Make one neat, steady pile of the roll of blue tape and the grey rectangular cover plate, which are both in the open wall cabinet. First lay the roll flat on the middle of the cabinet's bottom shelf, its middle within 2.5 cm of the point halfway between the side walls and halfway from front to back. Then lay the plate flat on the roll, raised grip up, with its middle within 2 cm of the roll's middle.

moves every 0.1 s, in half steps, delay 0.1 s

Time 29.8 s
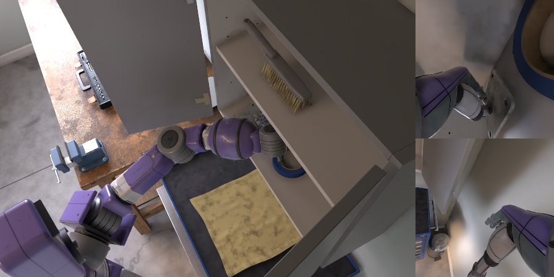C558 R442701227500600500595500469096t515488623i521606624m504606625r487607622e366696202 L519742415450570552431505428000t515464624i516445625m507456566r490459559e456730386

Lt501488496i502511496m500499498
Lt501487496i502513495m500499498r500499498
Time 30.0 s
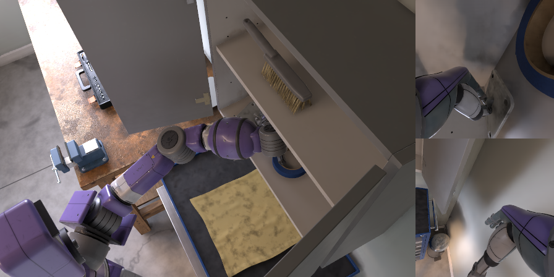C558 R442701227500600500595500469096t515488623i521606624m504606625r487607622e366696202 L519742415450569552431505428000t515463624i516445625m507456565r490458557e456730386

Lt501486495i502514495
L501498498r500499499
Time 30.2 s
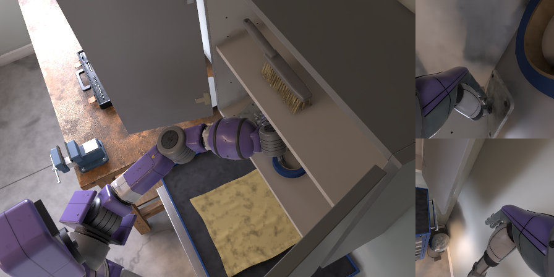C558 R442701227500600500595500469096t515488623i521606624m504606625r487607622e366696202 L519742415450569552431505428000t515463624i516446625m507455563r490458556e456730386

L506488489500504500500
L513480474500508500500
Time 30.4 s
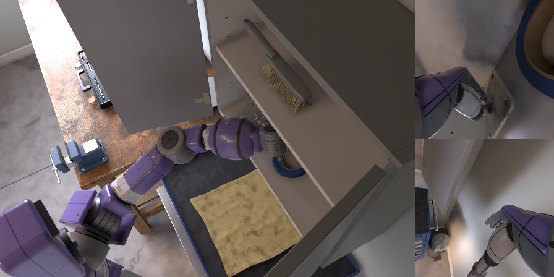C558 R442701227500600500595500469096t515488623i521606624m504606625r487607622e366696202 L520741415451569552430505428000t515463624i516446626m507455563r490457556e457729385

L521480461500512500500
L527486450500516500500
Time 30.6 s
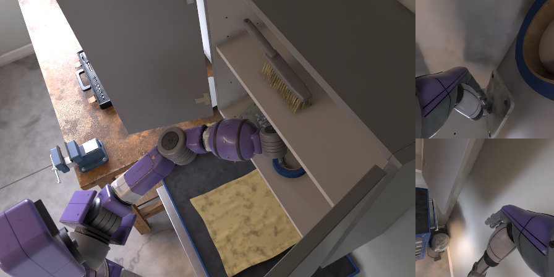C558 R441700227500600500595500469096t515488623i521606624m504606625r487607622e366696202 L522739411453569554428505431000t515463624i516446626m507455563r490457556e458728383

L534492438500522500500
L538498430500524500500
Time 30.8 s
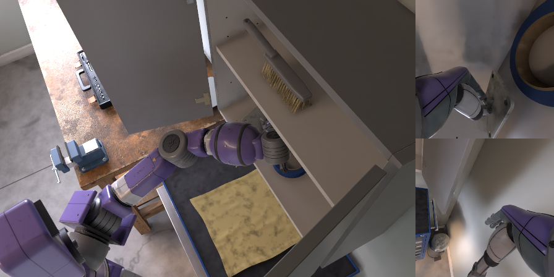C558 R442701227500600500595500469096t515488623i521606624m504606625r487607622e366696202 L526738405457569558423505437000t515463624i516446626m507455563r490457556e459728380

L543500424500526500500
L544500423500528500500e512492466
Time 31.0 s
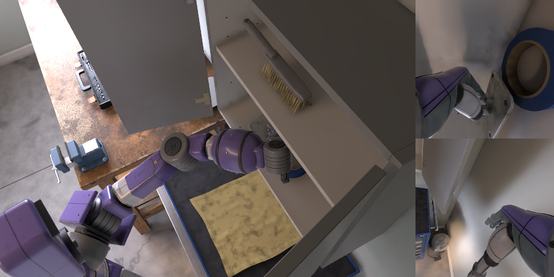C558 R442701227500600500595500469096t515488623i521606624m504606625r487607622e366696202 L530739397462569561417505444000t515463624i516446626m507455563r490457556e461727377

L542498426500526500500e510492465
L533498437498522499500e511494470
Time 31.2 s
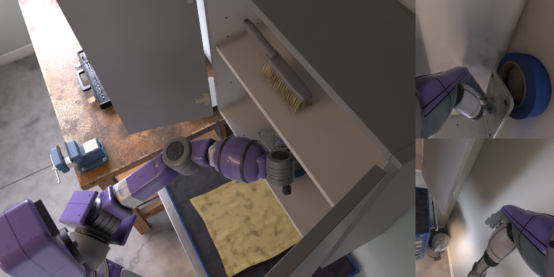C558 R442701227500600500595500469096t515488623i521606624m504606625r487607622e366696202 L535739389468569565412505453000t515463624i516446626m507455563r490457556e462726373

L528500446498520499500e510494475
L523504459500516500500
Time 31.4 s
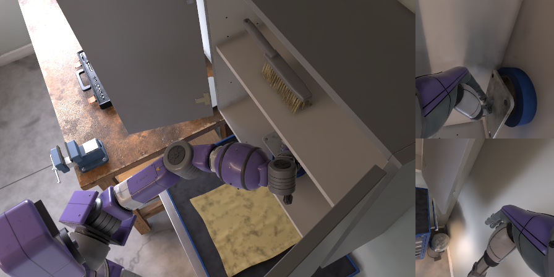C558 R442700227500600500595500469096t515488623i521606624m504606625r487607622e366696202 L538739383474570567409505459000t515463624i516446626m507455563r490457556e463726370

L516512474
L507520488498504499500
